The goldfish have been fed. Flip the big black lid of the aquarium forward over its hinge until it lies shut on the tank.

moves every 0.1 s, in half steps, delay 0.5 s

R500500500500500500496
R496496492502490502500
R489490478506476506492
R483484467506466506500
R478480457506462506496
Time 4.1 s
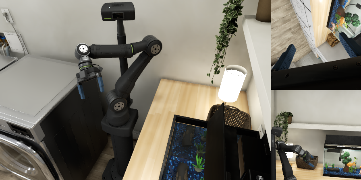C539 R443655438523566428589456489110

R476478449506462508500
R478476447504464508496
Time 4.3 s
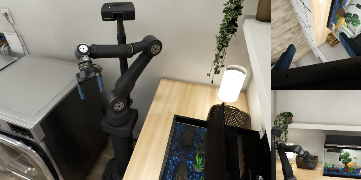C539 R443655438524566429589457489110

R482474443504462508500
R486474441502462510496
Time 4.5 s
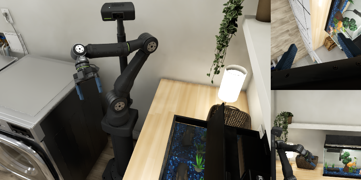C539 R442654435529568433591459498102

R496474442500464512500
R508476448499466514496
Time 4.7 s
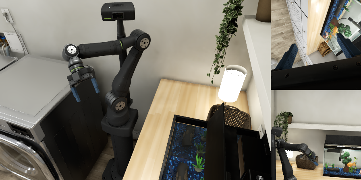C539 R439651430537571440591461510098

R522476453495466516500
R534476459493468516496
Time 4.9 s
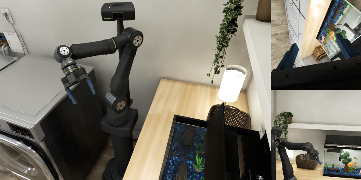C539 R437649424543573447590463522094

R545474462491470518500
R553474464487468519496
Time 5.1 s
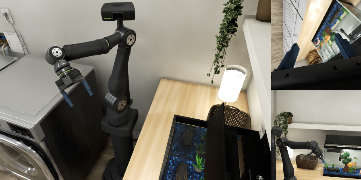C539 R436646418547576454588467535090

R559474468485468519500
R563474468485470517495
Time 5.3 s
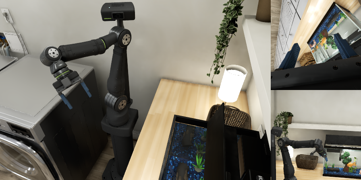C539 R437643412548578460584472547086

R569472469485470517500
R571474471485470517496
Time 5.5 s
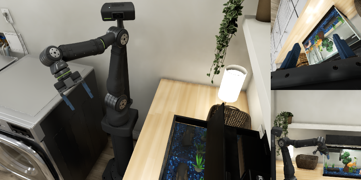C539 R441641408547580464579479557082

R577474469483470517500
R577474469483470515496
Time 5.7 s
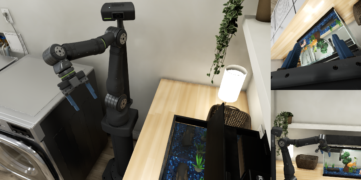C539 R447638404546582465573488567078

R581472469483470515500
R581472471483470515496
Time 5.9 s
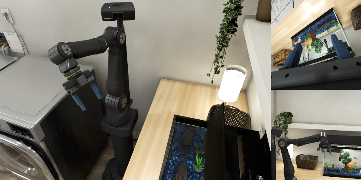C539 R454635401544583466565497576073

R585472471483470515500
R583474471483470515496
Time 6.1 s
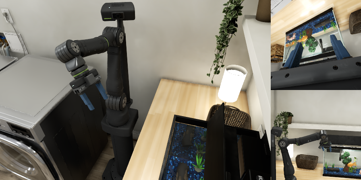C539 R463632397542584466556506583069

R585474471481470515500
R583474471483470515496
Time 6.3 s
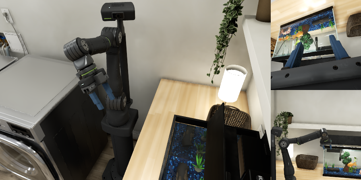C539 R471629394541584465545514588065

R585474471483470515500
R581476473483470515496
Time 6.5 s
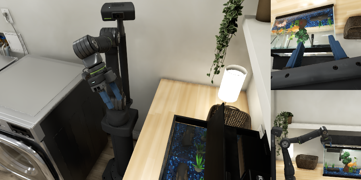C539 R480626391540585464534523591061

R581476475483470515500
R581476473483470515497
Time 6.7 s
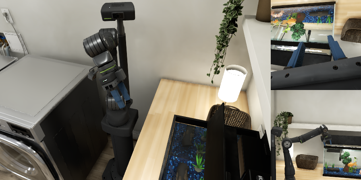C539 R490623388539585463522530593057

R579476475481470515500
R575478475481472515500
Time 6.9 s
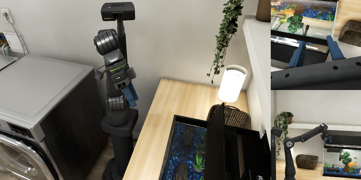C539 R499620384538584462508537592053

R573480477483472517500
R571480477483470517500
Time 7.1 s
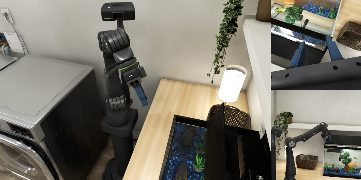C539 R508617381537584461496544590049

R567482479481470515500
R563482480481470515500
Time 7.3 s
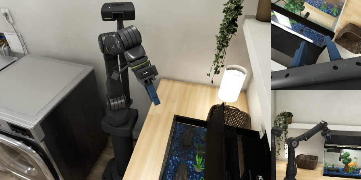C539 R517615379537584460483549586046

R557484482483470517500
R553486482483470517500
